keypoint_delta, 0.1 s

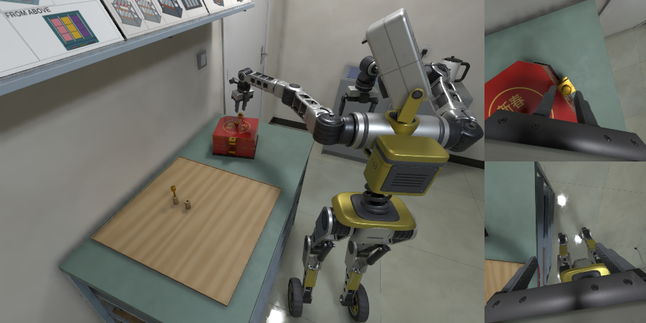R 488 511 972, 0 100 0, 100 0 -6, 110. L 0 650 1289, -12 98 17, 82 0 58, 36. Base. Camera 1664, 1 62 78, 100 -2 0

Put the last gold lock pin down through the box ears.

R500500500 L485496471497500497502500490
